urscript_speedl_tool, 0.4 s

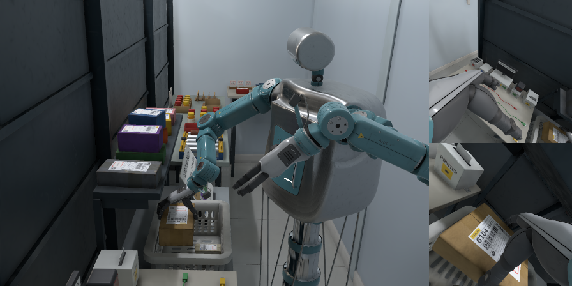R -122 800 1355, -2 100 7, -100 -2 -1, 96, tips 15 -20 118, 21 115 118, 4 114 120. L 99 392 873, -41 62 66, 62 -34 71, 96, tips 15 12 123, 21 -106 124, 4 -106 125. Base. Camera 1751, 1 35 94, 100 -2 0

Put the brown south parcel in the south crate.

speedl(in_tool([0.018, 0.003, 0.165, 0.00, 0.00, 0.00]), a=5) # right
rq_move(0) # right
set_thumb([0.000, 0.000, 0.000]) # right
set_index([0.000, 0.000, 0.000]) # right
set_middle([0.000, 0.000, 0.000]) # right
speedl(in_tool([0.000, 0.000, 0.000, 0.00, 0.00, 0.00]), a=5) # left
rq_move(0) # left
set_thumb([0.000, 0.000, 0.000]) # left
set_index([0.000, 0.000, 0.000]) # left
set_middle([0.000, 0.000, 0.000]) # left
set_base([0.000, 0.000, 0.000])
